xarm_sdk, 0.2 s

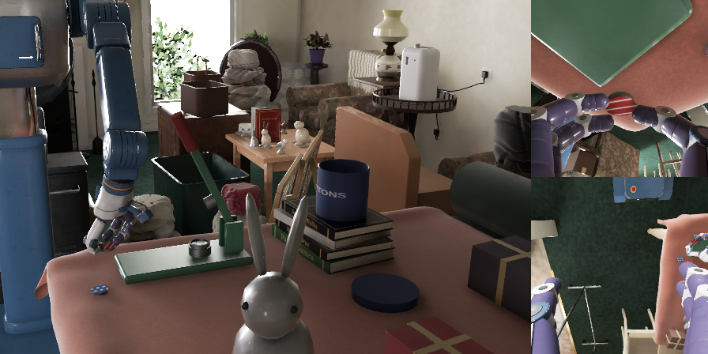R 547 -225 502, 0 0 -100, 0 100 0, 126, tips 0 -75 146, 12 74 147, -12 74 147. L 582 142 49, -31 -16 -94, 67 -74 -10, 20, tips 0 21 130, 12 -19 131, -12 -13 129. Camera 1815 -27 572, -88 37 -29, 39 92 1
right.set_servo_cartesian([546.9, -224.8, 502.2, 180.0, -0.2, 180.0])
right.set_gripper_position(850)
right.move_thumb(0.0, -74.9, 145.6)
right.move_index(11.5, 73.6, 146.7)
right.move_middle(-11.5, 73.6, 146.7)
left.set_servo_cartesian([582.5, 141.9, 48.9, -173.8, 19.7, 44.1])
left.set_gripper_position(136)
left.move_thumb(0.0, 21.5, 129.5)
left.move_index(11.5, -18.7, 130.8)
left.move_middle(-11.5, -12.8, 129.0)

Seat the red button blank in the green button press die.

right.set_servo_cartesian([547.1, -224.7, 502.1, 180.0, -0.1, 180.0])
left.set_servo_cartesian([579.5, 154.1, 54.2, -173.0, 19.8, 35.0])
left.set_gripper_position(38)
left.move_thumb(0.0, 18.1, 127.9)
left.move_index(11.5, -14.4, 129.1)
left.move_middle(-11.5, -12.7, 129.0)
